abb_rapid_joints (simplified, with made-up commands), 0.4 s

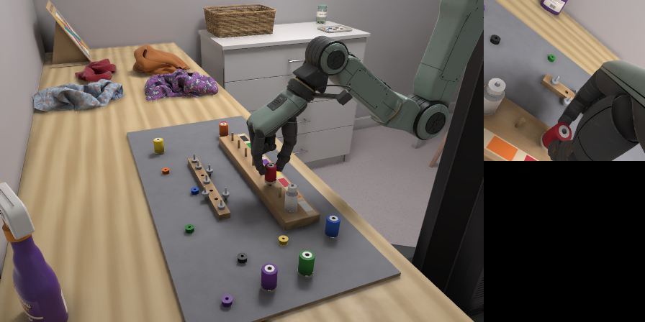R joints -2 6 122 1 -90 -1, 576 43 80, 1 0 -100, 100 6 1, 9, tips 19 37 148, 21 76 150, 8 54 76, -14 52 67. Torso joints 617. Camera 867 746 512, -26 -83 -48, -95 30 0
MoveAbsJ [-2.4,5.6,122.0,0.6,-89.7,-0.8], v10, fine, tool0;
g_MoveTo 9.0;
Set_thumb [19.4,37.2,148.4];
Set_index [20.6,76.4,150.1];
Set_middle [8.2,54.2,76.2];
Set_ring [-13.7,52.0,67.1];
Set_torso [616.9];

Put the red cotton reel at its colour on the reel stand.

MoveAbsJ [-2.4,4.9,121.0,0.6,-88.1,-0.8], v30, fine, tool0;
g_MoveTo 0.0;
Set_thumb [19.9,39.7,147.9];
Set_index [21.1,73.4,149.6];
Set_middle [8.2,53.7,76.7];
Set_ring [-13.7,52.1,67.0];
